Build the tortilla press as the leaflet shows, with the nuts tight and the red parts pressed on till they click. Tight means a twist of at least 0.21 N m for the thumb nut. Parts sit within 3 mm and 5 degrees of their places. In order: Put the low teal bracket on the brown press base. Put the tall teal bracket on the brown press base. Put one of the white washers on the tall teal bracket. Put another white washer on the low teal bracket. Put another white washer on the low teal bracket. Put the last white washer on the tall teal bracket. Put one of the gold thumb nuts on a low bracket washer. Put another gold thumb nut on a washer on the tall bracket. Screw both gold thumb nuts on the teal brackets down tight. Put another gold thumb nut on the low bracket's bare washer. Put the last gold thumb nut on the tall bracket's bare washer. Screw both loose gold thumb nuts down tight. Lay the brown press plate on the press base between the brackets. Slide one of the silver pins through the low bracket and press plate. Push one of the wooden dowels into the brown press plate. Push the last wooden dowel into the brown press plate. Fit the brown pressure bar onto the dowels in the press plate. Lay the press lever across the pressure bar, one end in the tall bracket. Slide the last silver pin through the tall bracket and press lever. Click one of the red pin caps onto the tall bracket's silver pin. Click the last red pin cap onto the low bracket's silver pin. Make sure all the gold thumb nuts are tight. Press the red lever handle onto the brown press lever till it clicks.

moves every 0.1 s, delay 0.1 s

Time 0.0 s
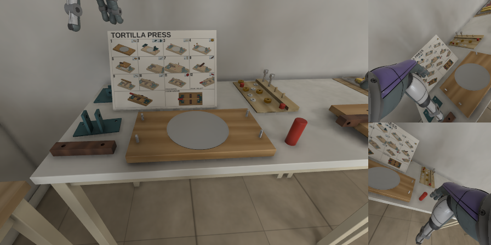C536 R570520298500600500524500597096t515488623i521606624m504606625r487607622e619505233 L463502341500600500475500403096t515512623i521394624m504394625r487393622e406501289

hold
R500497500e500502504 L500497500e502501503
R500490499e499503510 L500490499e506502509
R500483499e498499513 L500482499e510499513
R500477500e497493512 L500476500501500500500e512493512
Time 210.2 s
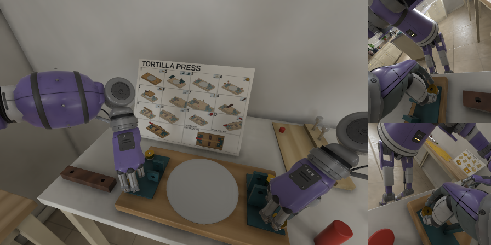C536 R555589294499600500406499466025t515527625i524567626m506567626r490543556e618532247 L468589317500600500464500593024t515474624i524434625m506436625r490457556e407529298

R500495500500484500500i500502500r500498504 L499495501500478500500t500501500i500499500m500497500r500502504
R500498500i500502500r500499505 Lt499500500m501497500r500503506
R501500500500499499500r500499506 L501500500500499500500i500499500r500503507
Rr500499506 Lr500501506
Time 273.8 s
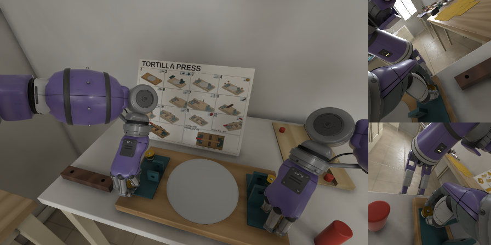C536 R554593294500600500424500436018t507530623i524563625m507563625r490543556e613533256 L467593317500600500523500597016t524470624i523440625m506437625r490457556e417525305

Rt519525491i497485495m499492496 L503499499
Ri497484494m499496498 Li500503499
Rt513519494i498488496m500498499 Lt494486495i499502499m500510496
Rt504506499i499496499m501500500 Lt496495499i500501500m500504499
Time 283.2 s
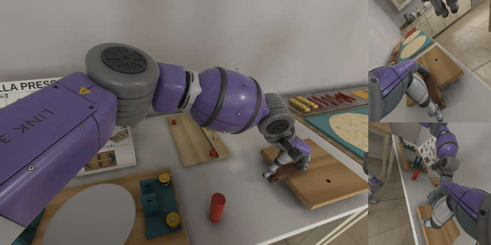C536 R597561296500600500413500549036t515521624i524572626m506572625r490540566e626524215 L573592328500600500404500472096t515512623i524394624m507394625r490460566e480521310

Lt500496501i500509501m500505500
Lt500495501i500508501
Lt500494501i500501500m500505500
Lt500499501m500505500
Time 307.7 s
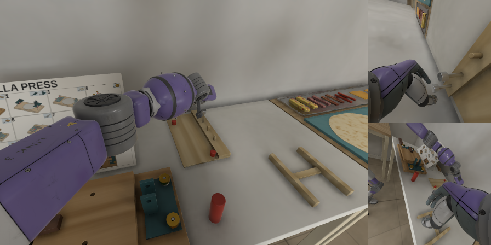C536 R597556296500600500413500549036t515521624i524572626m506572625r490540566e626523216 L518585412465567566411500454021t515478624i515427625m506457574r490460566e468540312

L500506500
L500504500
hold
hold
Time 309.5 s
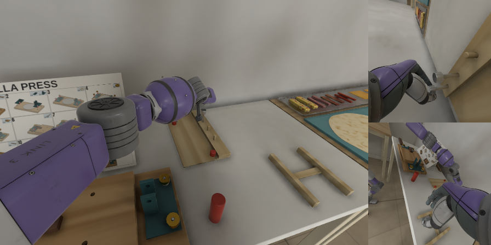C536 R597556296500600500413500549036t515521624i524572626m506572625r490540566e626523216 L518588412465567566411500454008t515471624i515439625m507456573r490460565e469542312

Lm500500497r500500497
Lm500500497
Lt501484496m500500497r500500497
hold
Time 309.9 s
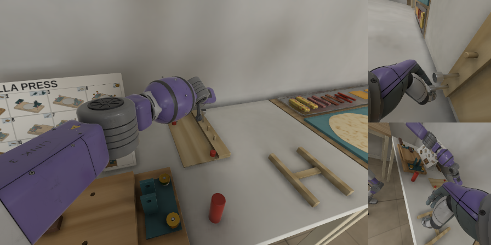C536 R597556296500600500413500549036t515521624i524572626m506572625r490540566e626523216 L518588412466567566411500454008t516470624i516439625m507456569r490460561e469542312

L500497500m500500497r500499497
L500490500
L499482499499501500500t501484495m500500497r500499498
L499476497497501499500
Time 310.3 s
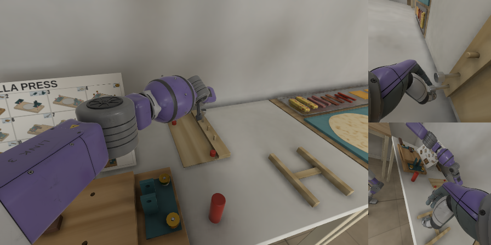C536 R597556296500600500413500549036t515521624i524572626m506572625r490540566e626523216 L518585412466567566411500454008t516470624i516439625m507456566r490459558e468540312

L493471490493500496500e478481506
L484468477487500493500m500499498r500499499
L475470463483500492500
L470476454481500491500
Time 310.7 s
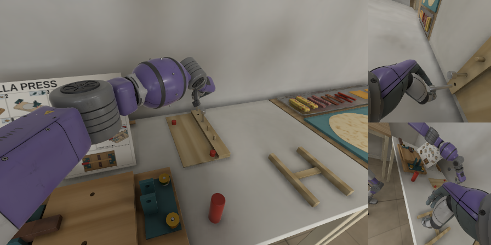C536 R597556296500600500413500549036t515521624i524572626m506572625r490540566e626523216 L515574407470575558411500454008t516470624i516439625m507456564r490458557e458534314

L467483450480500490500e440491492
L466488448481500490500e443494488
L466490448481500491500e447497484
L466491448481500491500e452499482
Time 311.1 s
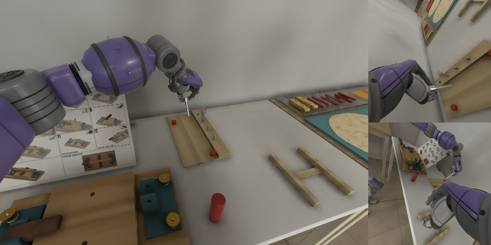C536 R597556296500600500413500549036t515521624i524572626m506572625r490540566e626523216 L502567385482591536411500454008t515470624i516439625m507455562r490457556e433530311

L466492448481500491500e456501480
L468491450482499492500e459500477
L472492457485500493500e467500479
L478493466488500495500e473500481
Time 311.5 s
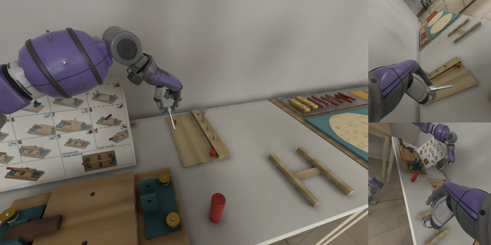C536 R597556296500600500413500549036t515521624i524572626m506572625r490540566e626523216 L489563362494599512411500454008t515470624i516439625m507455562r490457556e413530302

L486495477492500497500
L494498490
hold
hold
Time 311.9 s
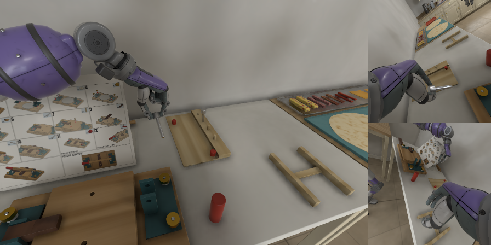C536 R597556296500600500413500549036t515521624i524572626m506572625r490540566e626523216 L482560351500600501411500454008t515470624i516439625m507455562r490457556e405529296

L500500500
Rt500499500i499502500m500499500 Lt503484495r500499500
Rt500492501i498510501m499490494
Rt500480501i496522501m499475477
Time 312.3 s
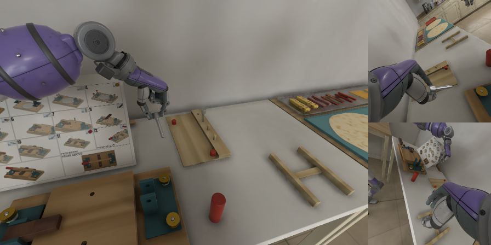C536 R597556296500600500413500549037t515521624i524573626m506572625r490540566e626523216 L482560351499600500411500454008t516470624i516439625m507455562r490457556e405529296

Rt500472499i493527499m500475462
Rt500474498i494523497m501483459
Ri495512497m501494475
Ri498505498m501500488
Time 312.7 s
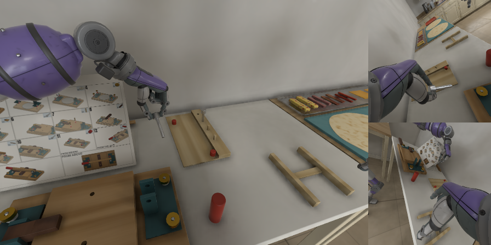C536 R597556296500600500413500549067t515491624i517603625m506544582r490540566e626523216 L482560351499600500411499454008t516470624i516439625m507455562r490457556e405529296

Rm500500495
hold
B500499502
B499496507
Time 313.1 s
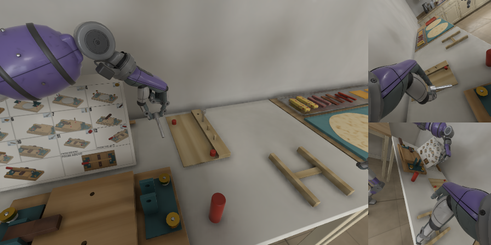C536 R597556296500600500413500549070t515488623i515603625m506544575r490540566e626523216 L482560351499600500411499454008t516470624i516439625m507455562r490457556e405529296

B498493514
B498489522
B498484529
B497480536
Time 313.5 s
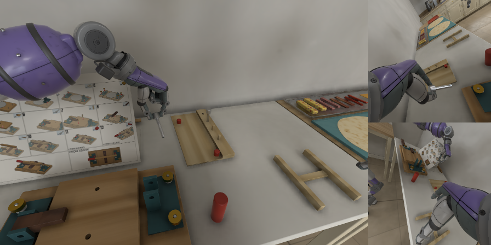C536 R597556296500600500413500549070t515488623i515603625m506543574r490540566e627523216 L482560351500600500411500454008t516470624i516439625m507455562r490457556e405529296

B497477543
B496475548
B496471554
B496469559
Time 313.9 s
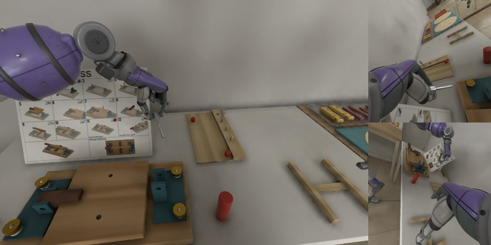C536 R597556296500600500413500549070t515488623i515603625m506543574r490540566e625523214 L482560351499600500411500454008t516470624i516439625m507455562r490457556e405529299

B496466563
B496464566
B495463569
B495463570
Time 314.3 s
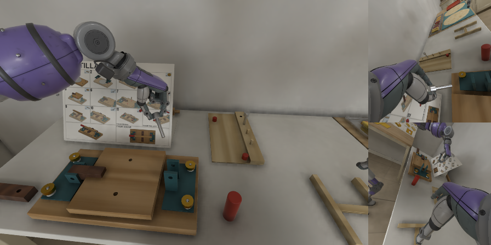C536 R597556296500600500413500549070t515488623i515603625m506543574r490540566e626523216 L482560351499600500411500454008t516470624i516439625m507455562r490457556e405529296

B496462572
Lt501483495i502515495 B496462572
B496462571
B495463569
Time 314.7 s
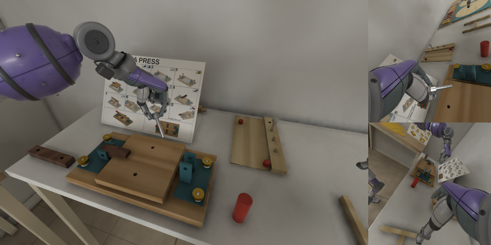C536 R597556296500600500413500549070t515488623i515603625m506543574r490540566e626523216 L482560351499600500411500454008t516470624i516439625m507455562r490457556e405529296

B495463569
B496465565
B496468560
B496470558
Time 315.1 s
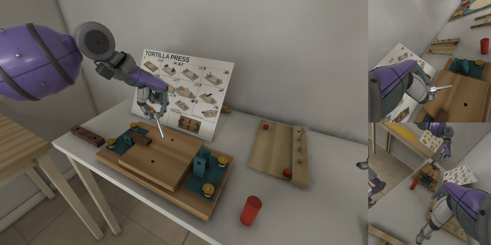C536 R597556296500600500413500549070t515488623i515603625m506543574r490540566e625523214 L482560351500600500411500454008t516470624i516438625m507455562r490457556e405529299

B496472553
B497475546
B497479540
B497483533
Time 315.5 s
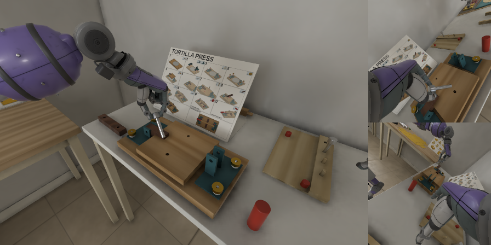C536 R597556296500600500413500549070t515488623i515603625m506543574r490540566e625523215 L482560351499600500411500454008t516470624i516438625m507455562r490457556e405529298

B498486526
B498490519
B499494511
hold
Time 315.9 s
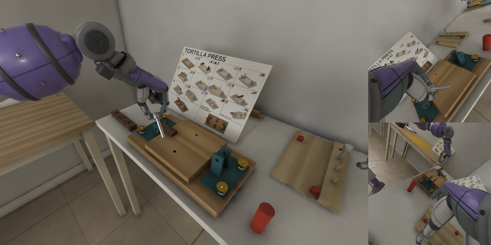C536 R597556296500600500413500549070t515488623i515603625m506543574r490540566e626523216 L482560351499600500411500454008t516470624i516438625m507455562r490457556e405529297

hold
hold
hold
hold
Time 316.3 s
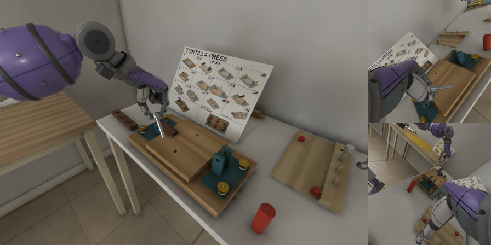C536 R597556296500600500413500549070t515488623i515603625m506543574r490540566e626523216 L482561351499600500411500454008t516470624i516438625m507455562r490457556e405529296

hold
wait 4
R506507509502500499500t500510502i499494501
R514516520505501498500t500515502i499489501
R521524531508501497500t500515501i500490500
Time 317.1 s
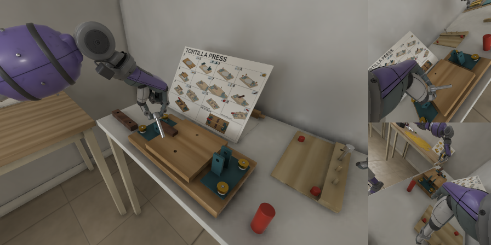C536 R598557297500600501413500549068t515490623i515601625m506543574r490540566e626523217 L482560351499600500411500454008t516470624i516438625m507455562r490457556e405529296

R526530538511502495500t500510500
R528533541513502494500t500509499i500493499
R530534543513502494500t500511500i500489500
R529534543513502494500t500511500i500488500e496508524
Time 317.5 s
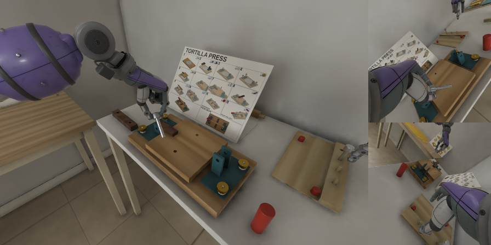C536 R609569313506599515414498551045t515506625i515589625m506543574r490540566e626526223 L482560351499600500411499454008t516470624i516438625m507455562r490457556e405529296

R527532540512502494500t500511500i500488500
R523527533510502495500t500509500i500488500
R517520525507501496500t500508500i500489500
R509510513504501497500t500508500i500494500
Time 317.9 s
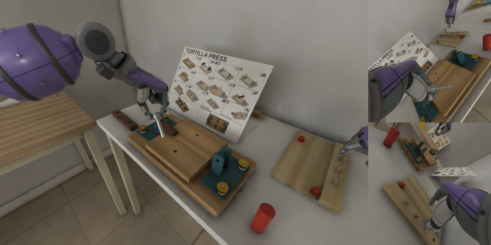C536 R620583331514594531415495552024t515519625i515574626m506543574r490540566e623530234 L482561351499600500411499454008t516470624i516438625m507455562r490457556e405529296

R503503505t500503500i500496500
R501499500501500500500
Rt501506498i501491498m500500499
R500500500t500502500i500499500m500501500
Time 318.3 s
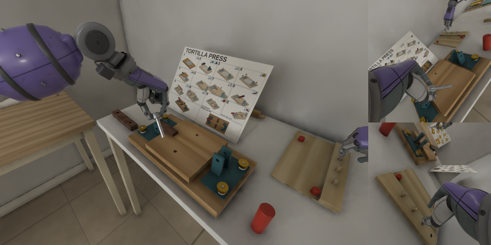C536 R623585334516593534415495553015t515525625i515567626m506543574r490540566e623532237 L482561351499600500411500454008t516470624i516438625m507455562r490457556e405529296

Rm500500501
Rm500500501
R498504499
R496512499
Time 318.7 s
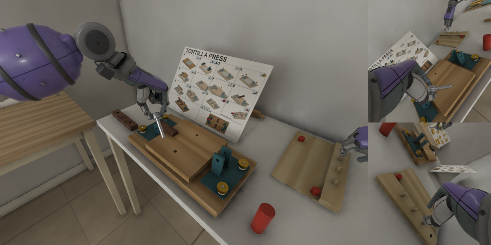C536 R623585334516593534415495553013t515527625i515566626m506543575r490540566e623532237 L482561351499600500411499454008t516470624i516438625m507455562r490457556e405529296

R494516498
R493516498500500499500
R495515498
R497513499
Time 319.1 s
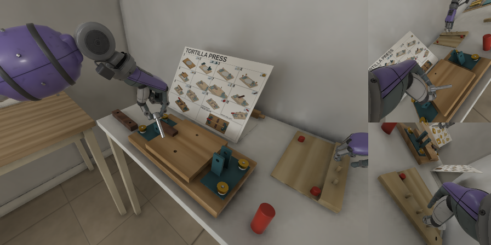C536 R620591334516593534415496553013t515527625i515566626m506543575r490540566e623534236 L482561351499600500411499454008t516470624i516438625m507455562r490457556e405529296

R498511500
R499508500
R500505500
R500502500
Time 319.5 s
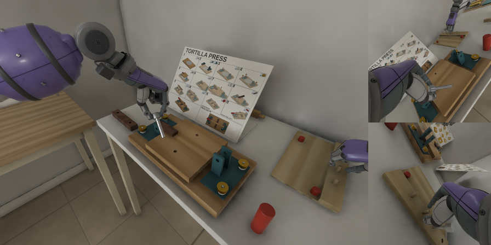C536 R620596333517592534415496553013t515527625i515566626m506543575r490540566e622536236 L482561351499600500411499454008t516470624i516438625m507455562r490457556e405529296

hold
hold
Rt500507500i500494500
hold
Rt500506500i500493500
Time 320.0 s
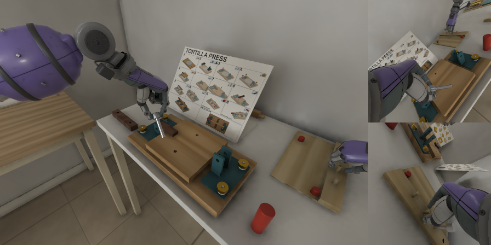C536 R620596333517592534415496553006t515531625i515562626m506543575r490540566e622536236 L482561351499600500411499454008t516470624i516438625m507455562r490457556e405529296

Rt500506500i501493500
Rt500505500i501494500
Rt500505500i501493500
Rt501504498i501495498
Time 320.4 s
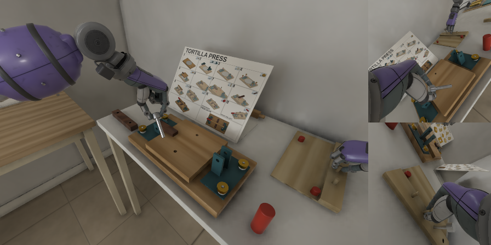C536 R620596334517592534415496553000t515535625i516557627m506543575r490540566e622536236 L482561351499600500411499454008t516470624i516438625m507455562r490457556e405529296

Rt501508497i502490496m500500498r500500498
Rt501514495i502487494m500500497r500500497
Rt501514495i502487495m500500497
Rm500500497r500500497
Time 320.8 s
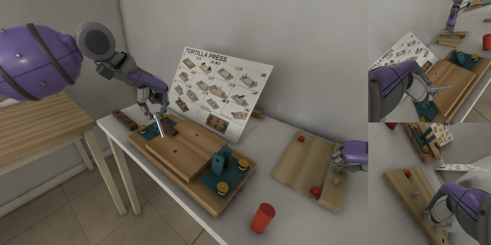C536 R620596333517592534415496553000t515536625i516555625m506544572r490540563e622536236 L482561351499600500411499454008t516470624i516438625m507455562r490457556e405529296

Rm500500497r500500497
Rm500500497
Rt502513496i502486495m500500497r500500497
hold
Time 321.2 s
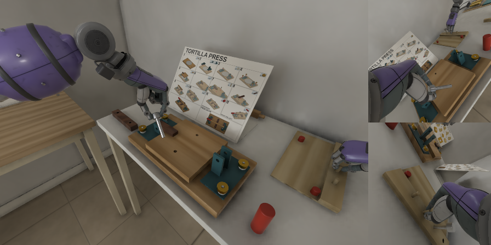C536 R620596333517592534415496553000t515537624i517556626m506544569r490540560e622536236 L482561351499600500411499454008t516470624i516438625m507455562r490457556e405529296

R500497500m500500497r500501497e500495499 L499498494
R500491500 L497496483
R500484500i502487495m500500497 L496491469
R499480499m500500497r500501499 L497484457
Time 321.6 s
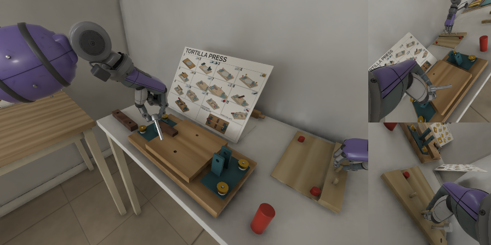C536 R620594334517592534415496553000t515536624i516555626m506544566r490541557e623535236 L482560346499600500411499454008t516470624i516438625m507455562r490457556e403529295

R500475499 L497480453499496499500
R500471500 L496481454496489497500
R500476500m500501499r500501499 L494486464493480494500
R500489500 L492493477492473491500
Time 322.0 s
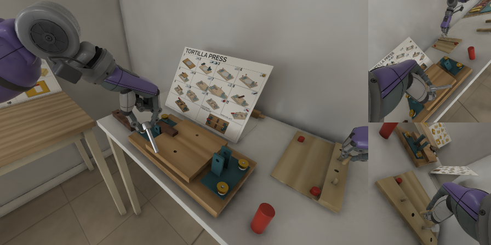C536 R619583334517592534415496553000t515536624i516555626m506544563r490542556e623532235 L480552327503600497417501444008t516470624i516438625m507455562r490457556e395527286

L491501491492470490500
L490508501493468489500t500484495
R500500500 L489513509495468488500
L488517515496468487500
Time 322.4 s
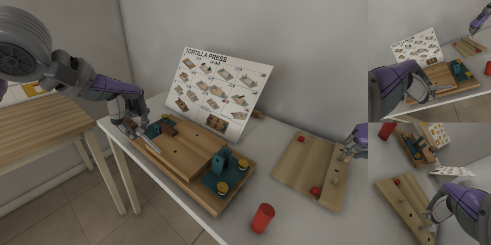C536 R620582333517592534415496553000t515536624i516555626m506545563r490543556e623531235 L477553324521598493451504413008t515470624i516438625m507455562r490457556e388527277

L487520520498468487500
L487523525500468487500
L488526528501470488500
L488529530502471489500
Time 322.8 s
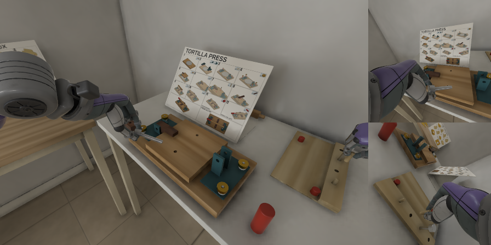C536 R620581333517592534415496553000t515536624i516555626m506545563r490543556e623531235 L472562333540591505497507400008t514469624i516438625m507455562r490457556e385529271

L488531531504471489500
L488534534505471489500t503484495e508512514
L488536534506472491500e513515520
L488539535507471492500e517521524
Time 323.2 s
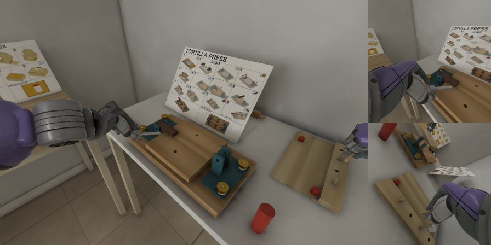C536 R620581333517592534415496553000t515536624i516555626m506545563r490543556e623531235 L466578350547582533545510411008t515469624i516438625m507455562r490457556e388535277

L490538529507474493500e518524522
L492534520507479494500e518523518
L495523511505486496500
L498511504
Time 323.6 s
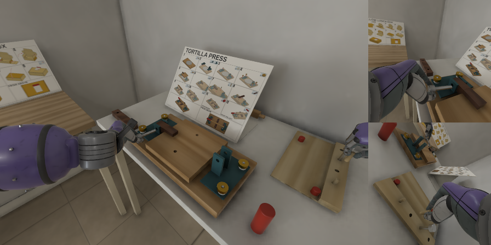C536 R620581333517592534415496553000t515536624i516555626m506545563r490543556e623531234 L463591360542575552569512429008t515469624i516438625m507455562r490457556e394543283

hold
L500500500500499501500
hold
L500500500500500500500
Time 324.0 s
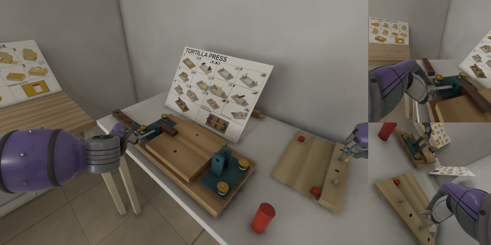C536 R620581333517592534415496553000t515536624i516555626m506545563r490543556e623531235 L462592360540574555572512431008t515469624i516438625m507455562r490457556e395545284

L502499500501500498500
L505498500504500496500
L505498501504500496500
L503500503
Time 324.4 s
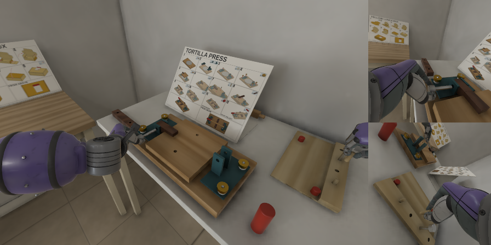C536 R620581333517592534415496553000t515536624i516555626m506545563r490543556e623531235 L464592360542571557572512432008t515469624i516438625m507455562r490457556e396545284

L501501504
L501502503
L502502503
L502501503
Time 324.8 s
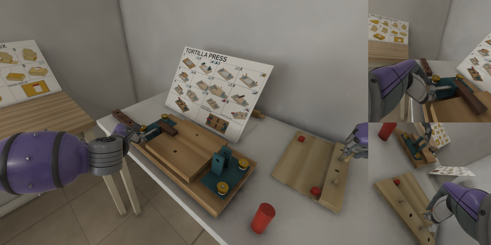C536 R620581333517592534415496553000t515536624i516555626m506545563r490543556e623531235 L464592362543570557572512432008t515469624i516438625m507455562r490457556e396546285

L502500502
hold
hold
hold
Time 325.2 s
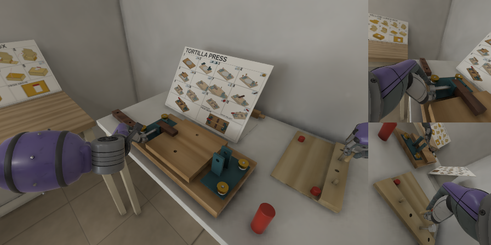C536 R620581333517592534415496553000t515536624i516555626m506545563r490543556e623531235 L465592363543570557572512432008t515469624i516438625m507455562r490457556e397547286

Lt503484495
hold
hold
L501499502
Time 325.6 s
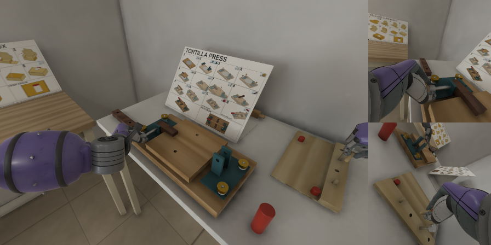C536 R620581333517592534415496553000t515536624i516555626m506545563r490543556e623531235 L465592363543570557572512432008t515470624i516438625m507455562r490457556e397547286

L503499503
L504499503
L503500503
L502500502
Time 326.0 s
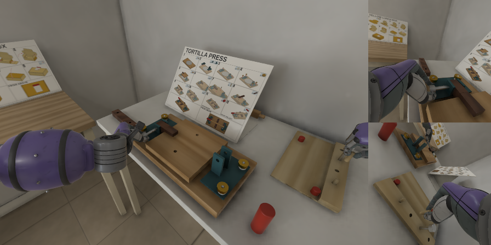C536 R620581333517592534415496553000t515536624i516555626m506545563r490543556e623531235 L466592364543570557572512432008t516470624i516438625m507455562r490457556e398547287

L502499501
L501499501
hold
hold
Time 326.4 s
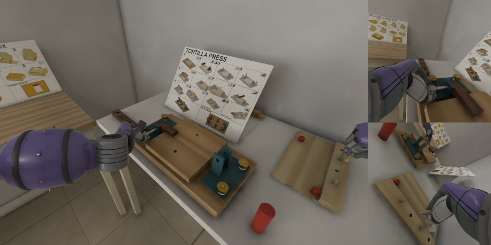C536 R620581333517592534415496553000t515536624i516555626m506545563r490543556e623531235 L467592365543570557572512432008t516470624i516438625m507455562r490457556e399547287

L503500503
L506500506
L507500507
L507500508
